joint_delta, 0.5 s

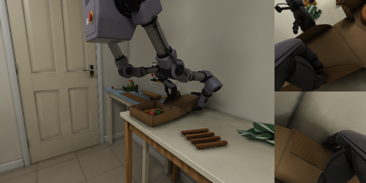R joints 33 -7 51 34 -72 82, 607 -37 85, 7 97 -23, 22 -24 -95, 90, tips 15 -6 124, 25 99 125, 5 99 125, -15 99 122, -39 99 105. L joints 21 -2 77 37 -83 -79, 543 139 76, 13 -5 -99, -21 97 -8, 0, tips 14 -38 124, 21 -49 123, 5 -51 125, -11 -53 122, -30 -56 109. Torso joints 571. Base. Camera -250 -736 370, 48 85 -22, 87 -49 2

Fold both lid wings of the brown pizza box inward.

R510505487523495478499t500500500m500500500r500500500l501496502 L500499499502502503500t503488496i500505498m500503498r500502499l499500500 B500500500
